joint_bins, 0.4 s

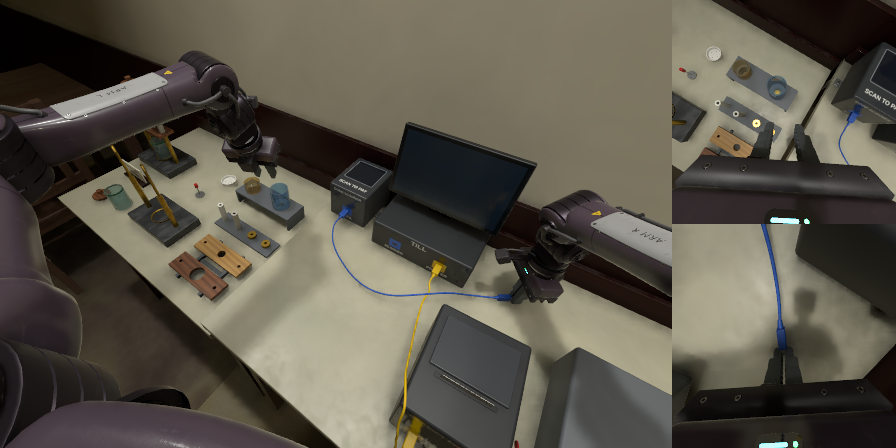R joints 88 15 -127 46 -60 23 18, 626 -214 13, 0 0 -100, 94 35 0, 3. L joints 99 63 -99 82 -68 -9 121, 612 430 194, 40 9 -91, 23 -97 0, 29. Torso joints 740. Base. Camera 131 33 650, 63 27 -73, 39 -92 0

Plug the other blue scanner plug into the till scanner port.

129 129 129 130 128 127 128 0 128 128 128 128 128 128 128 67 128 128 128 128
